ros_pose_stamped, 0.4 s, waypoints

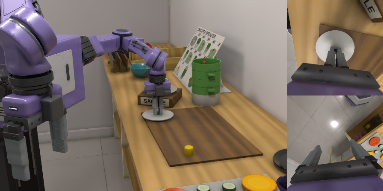R 468 -501 249, 0 0 -100, 0 100 0, 94. L 357 320 32, 0 0 -100, 81 59 0, 10. Base. Camera 867 -954 543, -39 87 -31, 92 40 -3
right_pose: {position: {x: 0.4677, y: -0.5014, z: 0.2486}, orientation: {x: 0.000, y: 1.000, z: 0.000, w: 0.000}}
right_gripper: {position: 0.0940}
left_pose: {position: {x: 0.3566, y: 0.3197, z: 0.0318}, orientation: {x: 0.455, y: 0.890, z: 0.000, w: 0.000}}
left_gripper: {position: 0.0102}
base: {forward: 0.0000, left: 0.0000, turn_left: 0.000}

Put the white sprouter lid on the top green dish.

left_pose: {position: {x: 0.3617, y: 0.3314, z: 0.0823}, orientation: {x: 0.455, y: 0.890, z: 0.000, w: 0.000}}
left_gripper: {position: 0.0001}
base: {forward: 0.0001, left: 0.0000, turn_left: 0.000}
